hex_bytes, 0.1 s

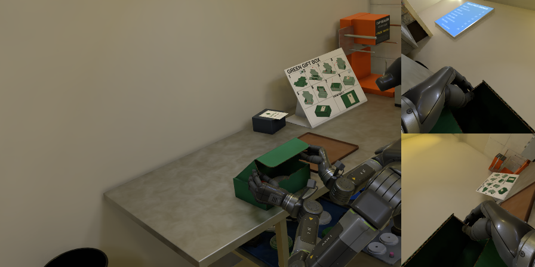R 247 784 1607, -85 -25 47, 53 -30 79, 0, tips 16 39 124, 20 54 126, 4 52 125, -13 48 120, -27 48 109. L 78 784 1465, -31 -24 92, 87 31 38, 0, tips 16 -39 124, 21 -54 126, 4 -51 125, -12 -49 121, -27 -48 109. Base. Camera 914, -6 38 92, 99 14 0

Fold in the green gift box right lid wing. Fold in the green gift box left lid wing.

7F880181C7D37ED7EEFFF8008008008008008008008008008008008008008008007EE7ED8347DD80D7F6FFF800800800800800800800800800800800800800800800800800800
